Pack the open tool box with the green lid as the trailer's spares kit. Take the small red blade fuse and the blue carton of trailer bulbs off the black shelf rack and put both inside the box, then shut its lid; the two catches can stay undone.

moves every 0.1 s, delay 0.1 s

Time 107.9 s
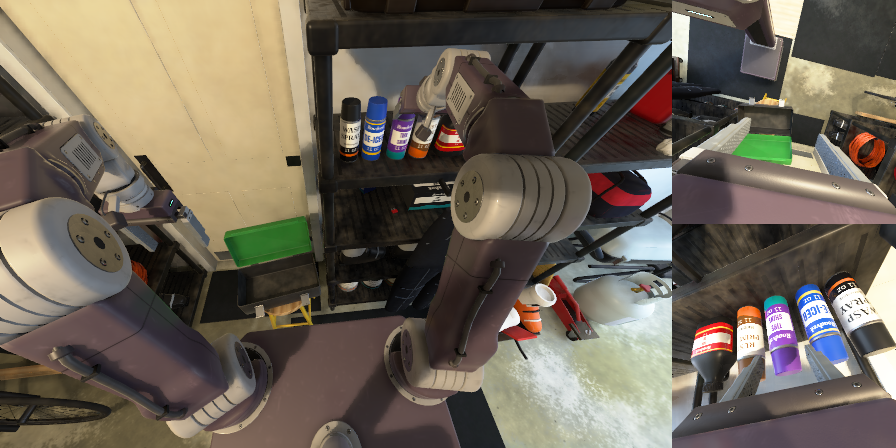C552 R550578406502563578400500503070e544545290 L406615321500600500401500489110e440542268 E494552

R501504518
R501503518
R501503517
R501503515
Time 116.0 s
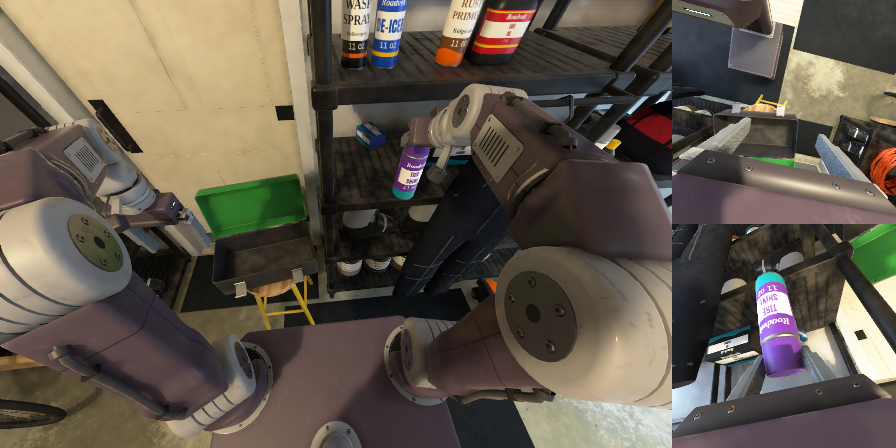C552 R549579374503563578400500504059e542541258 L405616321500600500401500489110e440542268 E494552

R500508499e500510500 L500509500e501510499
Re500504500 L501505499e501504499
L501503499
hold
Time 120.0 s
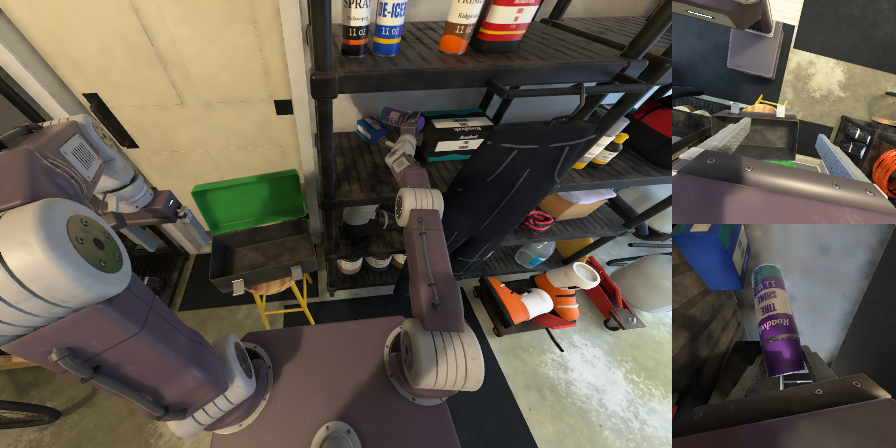C552 R575610458540501592482402509059e545598333 L406614320500600500401500489110e440542267 E494552

hold
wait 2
R501498498
hold
R500498497
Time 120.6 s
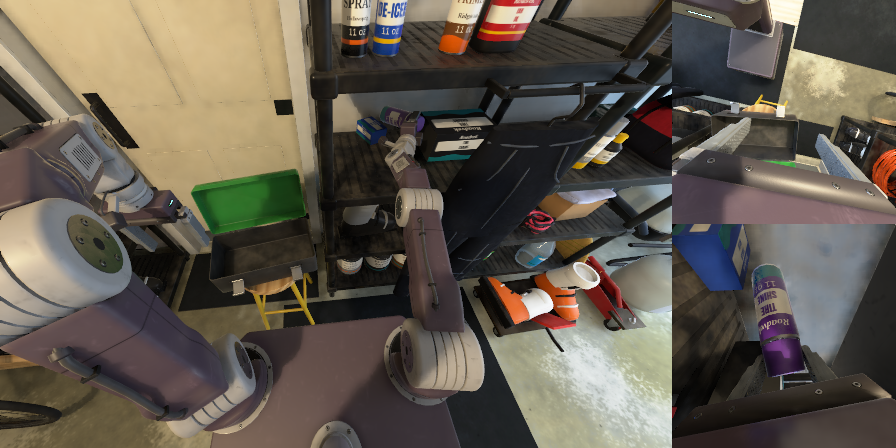C552 R576610458540501592482402509059e545598333 L406614320500600500401500489110e440542267 E494552

hold
hold
hold
R504504499501504501500
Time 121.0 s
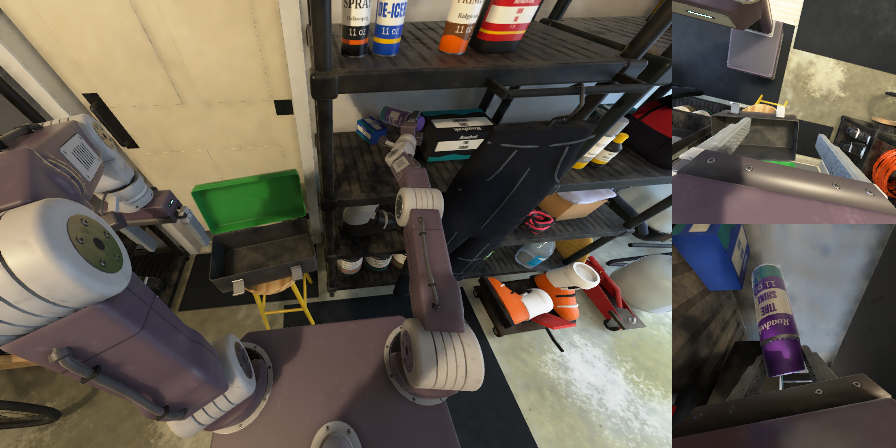C552 R575610458540501592482402509059e545598333 L406614320500600500401500489110e440542267 E494552

R507509498501506500500
R504510498501504496500
R500507497501500493500
R495501494502498492500
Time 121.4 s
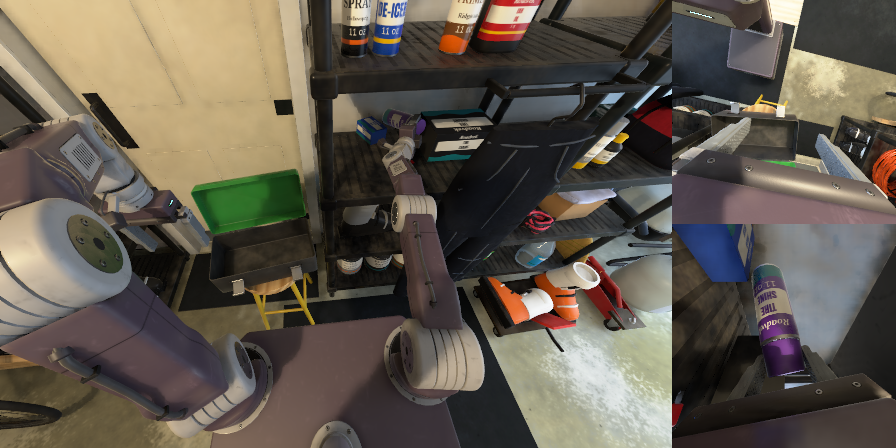C552 R577614458546499589479403510059e544605334 L406614320500600500401500489110e440542267 E494552

R492495491502497491500
R491493487500496492500
R491494485499496494500
R492496484500498496500
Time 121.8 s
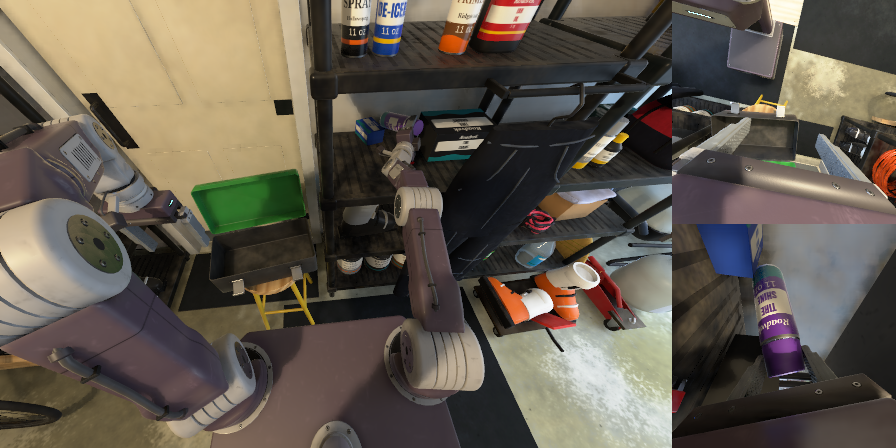C552 R574612455540494591466406508059e544597333 L406614320500600500401500489110e440542267 E494552

R491498484501499499500
R491500485501499500500
R492500486500499501500
R493500487500499501500
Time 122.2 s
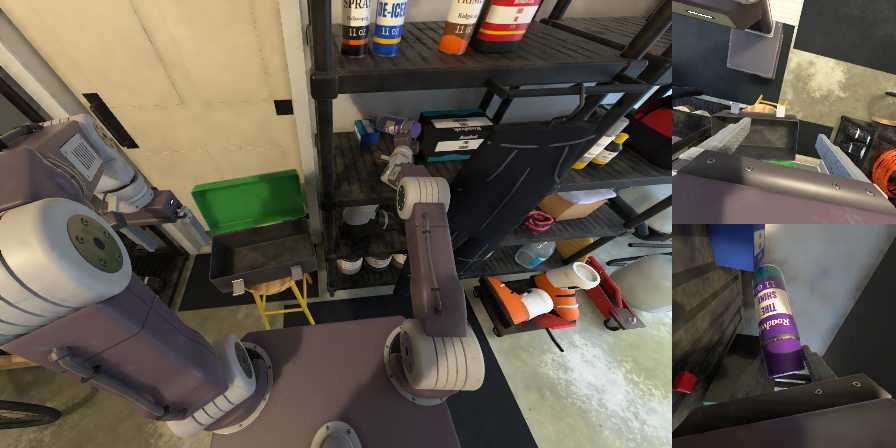C552 R570612449538493592464407507059e543587330 L406614320500600500401500489110e440542267 E494552

R494499489500499502500
hold
R499499498
R500500499
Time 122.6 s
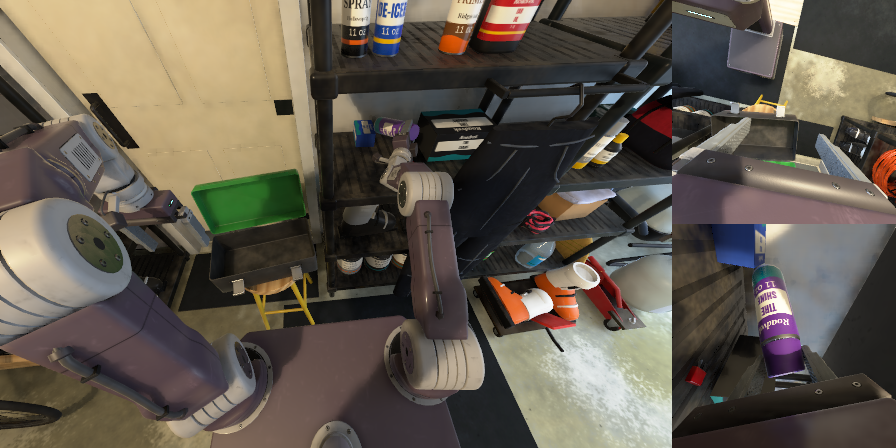C552 R568611446537494593465407508059e543582329 L406614320500600500401500489110e440542267 E494552

hold
hold
R501499498501500500500
R501499498500501502500
R502500499498502506500
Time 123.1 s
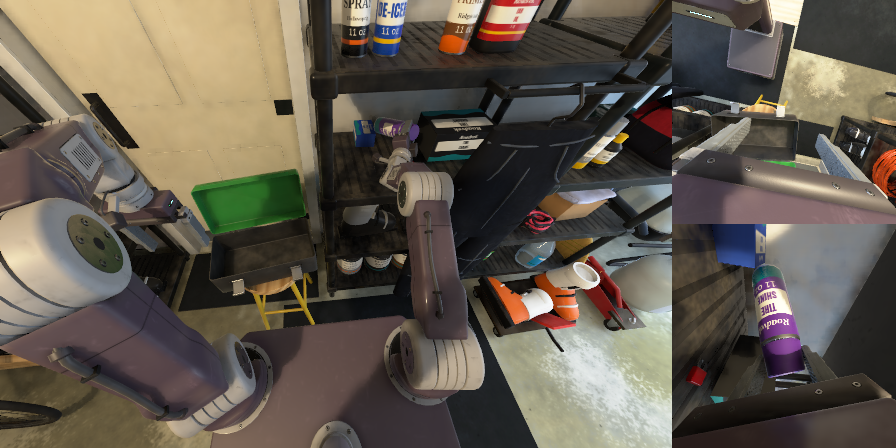C552 R568612445537495593465407508059e543583328 L406614320500600500401500489110e440542267 E494552

R503500500497502509500
R504500500496502510500
R506500502496502510500
R507502504496501510500
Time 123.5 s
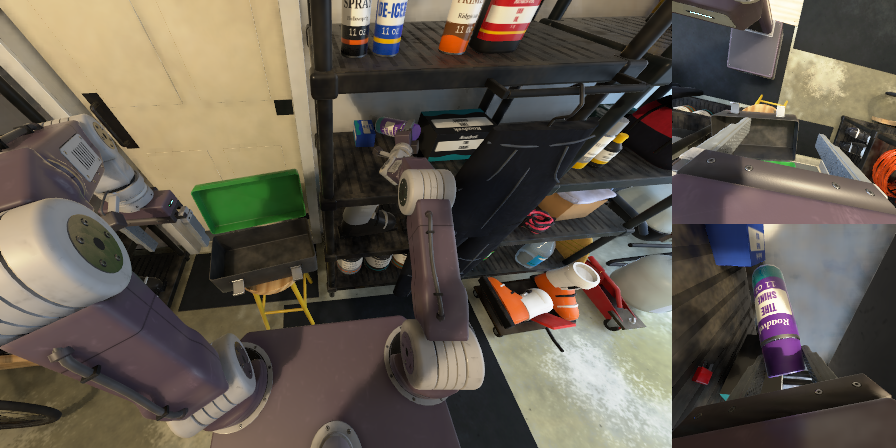C552 R570612446540506591477404516059e542580327 L406614320500600500401500489110e440542267 E494552

R509503506496501510500
R511504508496501509500
R509504509496501508500
R505503507496501508500
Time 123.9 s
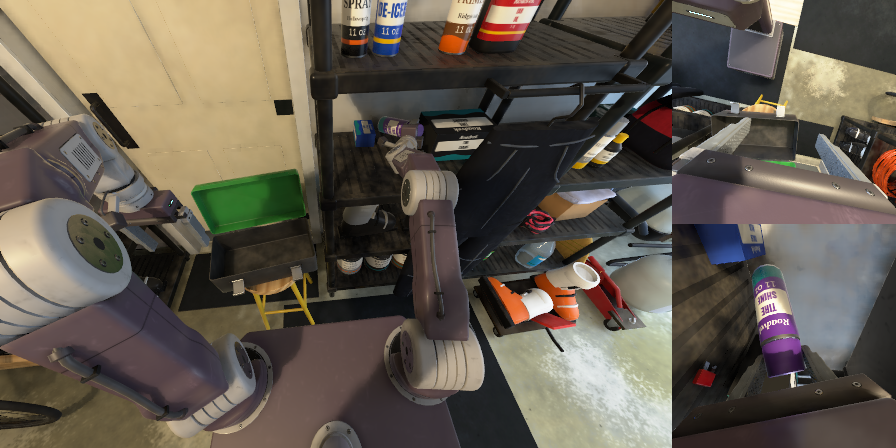C552 R574614450540519590491404525059e544581328 L406614320500600500401500489110e440542267 E494552

R502502505497500507500
R501501504499500505500
R501502503499500504500
R500502502499500503500
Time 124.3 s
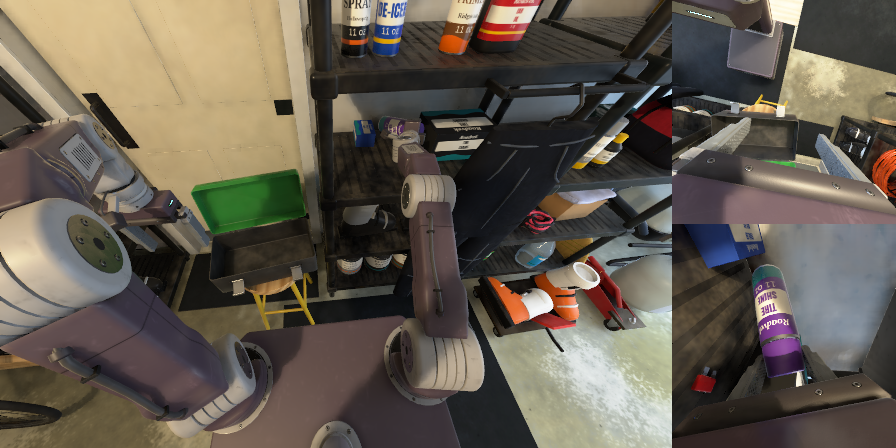C552 R575615453539528588499405530059e545585330 L406614320500600500401500489110e440542267 E494552

R500502502500500503500
R500501501500501503500
R500501500
R499501500500500502500
